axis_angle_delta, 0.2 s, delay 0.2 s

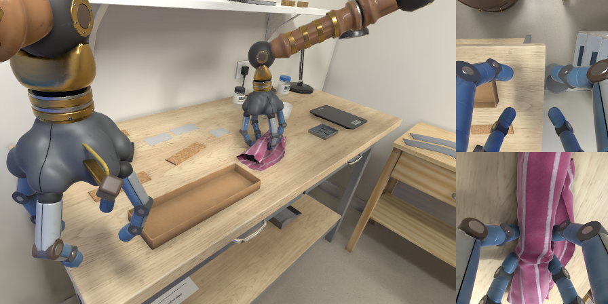R 644 -283 929, -19 -7 -98, -90 41 14, 53, tips 0 -36 179, 37 6 179, 4 37 179, -35 -5 179. L 484 333 1049, 0 0 -100, -70 72 0, 80, tips 0 50 179, 49 0 179, 0 -50 179, -50 0 179. Base. Camera 161 407 1367, 59 -63 -51, -68 -72 10

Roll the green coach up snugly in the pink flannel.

right position: -0.1 0.0 0.0; rotation: 0.37 -0.93 0.00 3.2; gripper: 3.7; thumb: 0.0 0.9 -0.4; index: -1.5 -0.6 -0.5; middle: -0.4 -1.2 -0.4; ring: 1.2 0.5 -0.5
left position: 0.0 0.0 0.0; thumb: 0.0 0.0 0.0; index: 0.0 0.0 0.0; middle: 0.0 0.0 0.0; ring: 0.0 0.0 0.0
base: 0.0 0.0 0.0
